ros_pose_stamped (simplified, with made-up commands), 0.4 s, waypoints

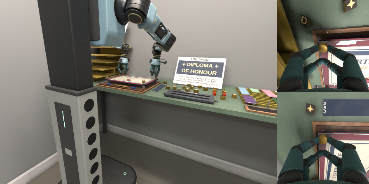R 584 -126 872, 0 8 -100, -100 -3 0, 15, tips 18 -15 130, 19 16 131, -19 5 127, -19 -5 127. L 566 179 869, -6 9 -99, -9 -99 -9, 15, tips 19 16 129, 19 -16 130, -19 -5 126, -19 5 126. Base. Camera -515 -559 1074, 85 45 -29, 47 -88 2
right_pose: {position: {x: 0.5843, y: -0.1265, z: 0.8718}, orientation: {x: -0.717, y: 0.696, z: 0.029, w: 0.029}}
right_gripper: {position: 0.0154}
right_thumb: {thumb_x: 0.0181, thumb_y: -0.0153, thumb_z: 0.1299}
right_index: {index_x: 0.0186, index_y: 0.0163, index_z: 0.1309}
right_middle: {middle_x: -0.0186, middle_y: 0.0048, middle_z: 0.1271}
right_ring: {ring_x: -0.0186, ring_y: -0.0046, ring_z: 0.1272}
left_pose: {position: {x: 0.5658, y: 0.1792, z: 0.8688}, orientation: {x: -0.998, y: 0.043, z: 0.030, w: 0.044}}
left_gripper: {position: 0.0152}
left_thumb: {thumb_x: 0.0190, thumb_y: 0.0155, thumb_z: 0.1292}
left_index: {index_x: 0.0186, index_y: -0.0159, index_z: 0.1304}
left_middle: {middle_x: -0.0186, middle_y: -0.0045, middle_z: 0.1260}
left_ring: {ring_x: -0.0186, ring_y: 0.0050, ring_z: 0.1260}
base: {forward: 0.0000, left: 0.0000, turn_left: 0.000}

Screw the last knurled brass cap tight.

right_pose: {position: {x: 0.5892, y: -0.1266, z: 0.8720}, orientation: {x: -0.587, y: 0.808, z: 0.024, w: 0.034}}
right_gripper: {position: 0.0006}
right_thumb: {thumb_x: 0.0183, thumb_y: 0.0137, thumb_z: 0.1139}
right_index: {index_x: 0.0186, index_y: -0.0277, index_z: 0.0979}
right_middle: {middle_x: -0.0186, middle_y: -0.0261, middle_z: 0.1021}
right_ring: {ring_x: -0.0186, ring_y: 0.0271, ring_z: 0.1007}
left_pose: {position: {x: 0.5663, y: 0.1825, z: 0.8711}, orientation: {x: -0.991, y: 0.117, z: 0.030, w: 0.049}}
left_gripper: {position: 0.0002}
left_thumb: {thumb_x: 0.0181, thumb_y: -0.0119, thumb_z: 0.1150}
left_index: {index_x: 0.0186, index_y: 0.0261, index_z: 0.1001}
left_middle: {middle_x: -0.0186, middle_y: 0.0235, middle_z: 0.1034}
left_ring: {ring_x: -0.0186, ring_y: -0.0235, ring_z: 0.1044}
base: {forward: 0.0000, left: 0.0001, turn_left: 0.000}
